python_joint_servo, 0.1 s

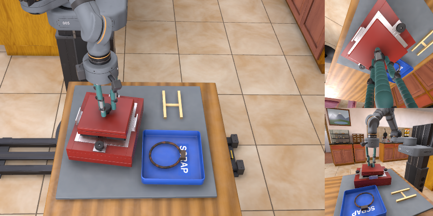R joints 47 -83 41 88 -15 56 125, 517 140 1002, 4 3 -100, -97 24 -3, 34. Torso joints 846. Base. Camera 1354 246 1895, -68 6 -73, 4 100 5
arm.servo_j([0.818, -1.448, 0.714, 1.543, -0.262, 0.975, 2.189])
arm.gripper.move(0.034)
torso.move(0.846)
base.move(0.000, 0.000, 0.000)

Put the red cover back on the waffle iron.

arm.servo_j([0.786, -1.415, 0.741, 1.521, -0.272, 1.006, 2.169])
arm.gripper.move(0.025)
